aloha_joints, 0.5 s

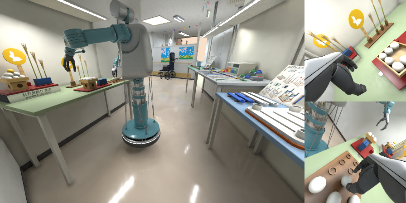R joints 55 79 -80 87 129 -51 -93, 378 -417 806, 0 0 -100, 26 97 0, 24, tips 14 20 124, 15 74 125, 7 44 74. L joints 78 51 -76 109 55 -63 41, 535 187 953, 0 -1 -100, -94 35 0, 56, tips 15 -11 124, 21 -82 125, 4 -82 125. Torso joints 307. Base. Camera -155 1148 1036, 1 -93 -37, -100 -1 -1
[1.354, 0.887, -1.327, 1.906, 0.959, -1.098, 0.719, 0.58, 0.015, -0.011, 0.124, 0.021, -0.082, 0.125, 0.004, -0.082, 0.125, 0.957, 1.380, -1.402, 1.519, 2.244, -0.885, -1.625, 0.25, 0.014, 0.020, 0.124, 0.015, 0.074, 0.125, 0.007, 0.044, 0.074, 0.307, 0.000, 0.000, 0.000]

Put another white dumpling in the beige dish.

[1.354, 0.887, -1.328, 1.906, 0.959, -1.098, 0.720, 0.59, 0.015, -0.010, 0.124, 0.021, -0.082, 0.125, 0.005, -0.082, 0.125, 0.942, 1.363, -1.404, 1.493, 2.249, -0.876, -1.645, 0.26, 0.015, 0.018, 0.124, 0.015, 0.076, 0.125, 0.007, 0.044, 0.074, 0.307, 0.000, 0.000, 0.000]
